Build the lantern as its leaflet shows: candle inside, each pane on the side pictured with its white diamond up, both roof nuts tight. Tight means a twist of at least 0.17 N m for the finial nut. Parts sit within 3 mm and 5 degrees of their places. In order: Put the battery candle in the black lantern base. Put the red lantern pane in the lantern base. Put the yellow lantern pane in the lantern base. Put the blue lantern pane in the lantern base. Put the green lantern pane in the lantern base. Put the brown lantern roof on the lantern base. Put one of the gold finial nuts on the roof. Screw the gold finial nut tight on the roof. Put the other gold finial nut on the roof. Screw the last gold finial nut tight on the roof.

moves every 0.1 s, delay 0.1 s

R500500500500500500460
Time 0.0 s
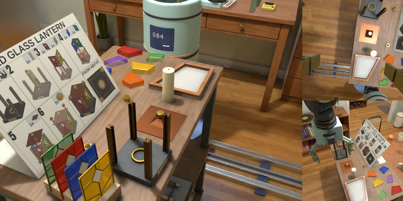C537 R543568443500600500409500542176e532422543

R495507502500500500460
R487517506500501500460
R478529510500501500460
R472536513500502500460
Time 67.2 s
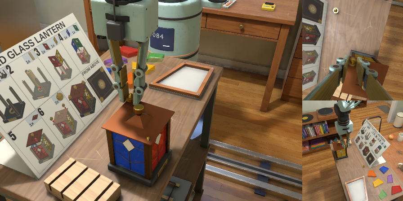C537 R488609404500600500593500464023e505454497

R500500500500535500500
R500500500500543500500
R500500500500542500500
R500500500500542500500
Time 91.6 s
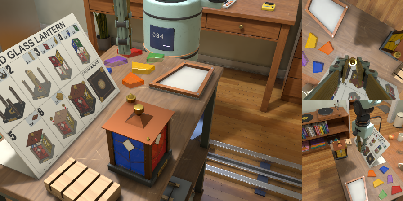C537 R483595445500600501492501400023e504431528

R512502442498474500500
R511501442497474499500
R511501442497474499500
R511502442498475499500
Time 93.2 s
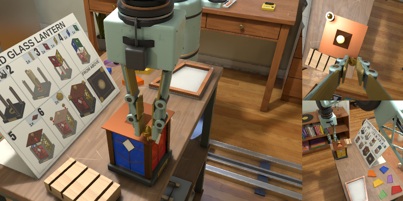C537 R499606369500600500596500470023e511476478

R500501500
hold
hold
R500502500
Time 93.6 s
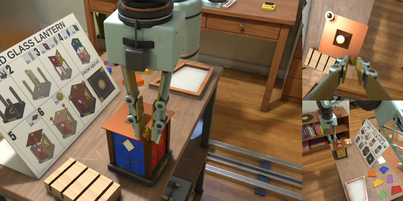C537 R499606369500600500595500470023e510476478

R500505500
R500507500
R500507500
R500505500
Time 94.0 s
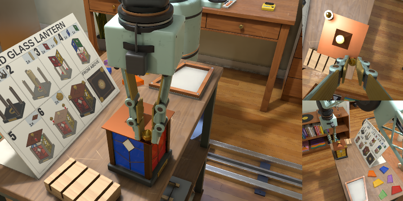C537 R499608369500600500595500470023e510477477

hold
hold
R500502500500517500500
R500502500500534500500
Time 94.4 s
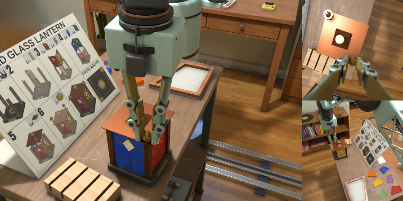C537 R499609369500600500595500468023e510477477

R500502500500542500500
R500502500500543500500
R500502500500543500500
R500502500500543500500
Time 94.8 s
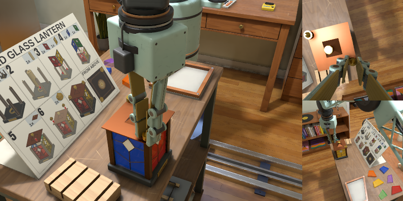C537 R499609369500600500560500420023e510477477

R500502500500543500500
R500502500500543500500
R500502500500543500500
R500502500500543500500
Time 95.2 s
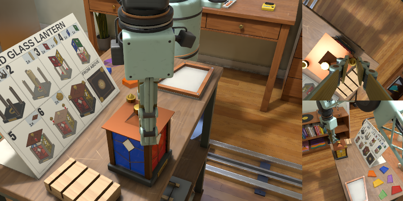C537 R499609369500600500510500400023e510477477

R500502500500543500500
R500502500500543500500
R500501500500543500500
R500501500500543500500
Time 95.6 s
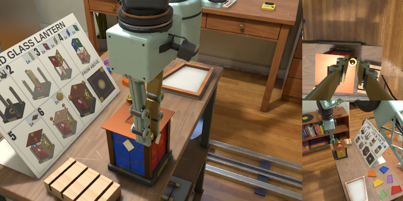C537 R499609369500600500443500418023e510477477

R500501500500543500500
R500501500500542500500
R500501500500542500500
R500501500500542500500
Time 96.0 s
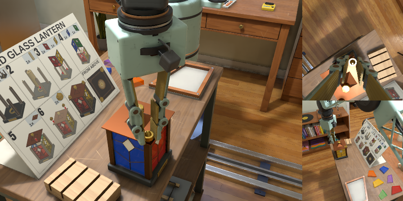C537 R499609369500600500406500467023e510477477

R500501500500543500500
R500501500500542500500
R500501500500542500500
R500501500500542500500
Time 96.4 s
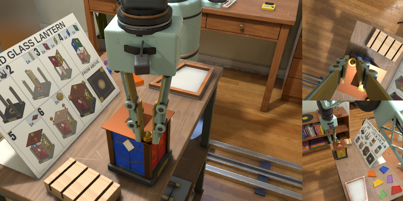C537 R499609369500600500404500528023e510477477

R500501500500542501500
R500501500500542501500
R499501500500543500500
R499501500500543500500
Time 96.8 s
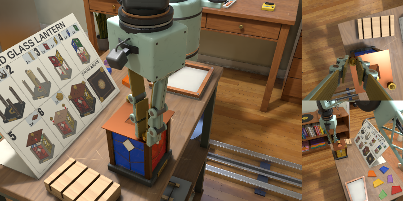C537 R499609369500600500433500574023e510477477

R499501500500542500500
R500501500500542500500
R499501500500542500500
R499501500500542500500
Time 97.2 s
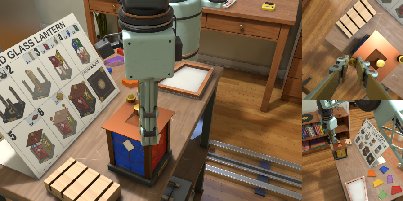C537 R499609369500600500497500600023e510477477

R499501500500542500500
R499501500500542500500
R499501500500542500500
R499501500500542500500
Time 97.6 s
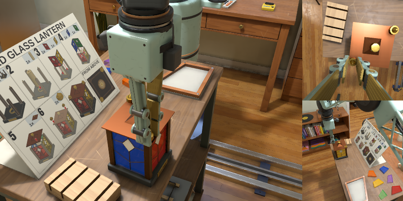C537 R499609369500600500556500583023e510477477

R499501500500543500500
R499501500500543500500
R499501500500542500500
R499501500500537500510
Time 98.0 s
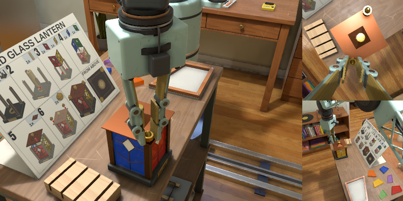C537 R499609369500600500594500534023e510477477

R499501500500521500500
R499501500500507500500
hold
R501500500500494500500
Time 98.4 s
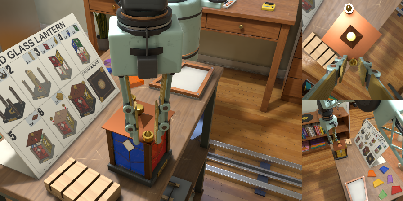C537 R498609369500600500600500508033e510477477

R501500500500479500500
R500500500500464500500
R500499500500458500500
R500500500500457500500
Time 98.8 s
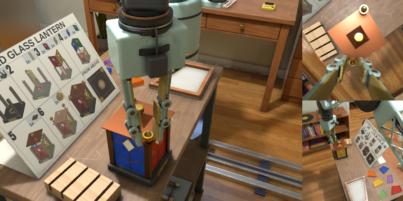C537 R499609369500600500591500542033e510477477

R500500500500458500500
R500500500500458500500
R500500500500458500500
R500500500500458500500
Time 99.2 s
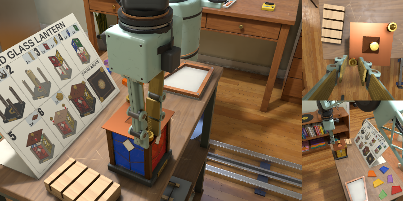C537 R499609369500600500549500587033e510477477

R500500500500458500500
R500500500500458500500
R500500500500458500500
R500500500500458500500
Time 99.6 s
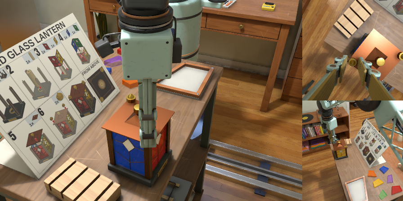C537 R499609369500600500489500599033e510477477

R500500500500458500500
R500500500500458500500
R500500500501457500500
R500500500501458500500
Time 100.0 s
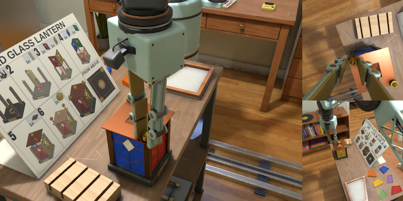C537 R499609369500600499439500579033e510477477

R500500500500458500500
R500500500500458500500
R500500500500458500500
R500501500500458500500
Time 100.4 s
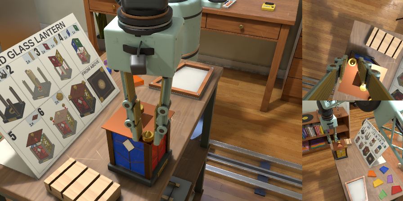C537 R499609369500600500402500520033e510477477

R500500500500458500500
R500499500500458500500
R500500500500458500500
R500500500500458500500
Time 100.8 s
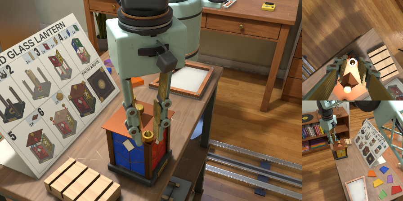C537 R499609369500600500409500460033e510477477

R500500500500458500500
R500500500500458500500
R500500500500458500500
R500500500500457500500
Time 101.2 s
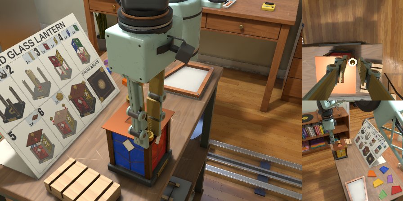C537 R499609369500600500443500418033e510477477

R500500500500457500500
R500500500500458500500
R500500500500458500500
R500500500500458500500
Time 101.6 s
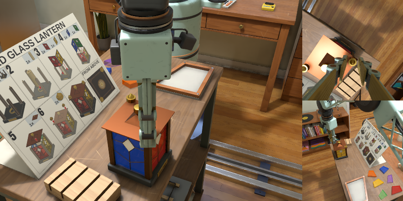C537 R499609369500600500502500400033e510477477

R500500500500458500500
R500500500500458500500
R500500500500458500500
R500500500500458500500
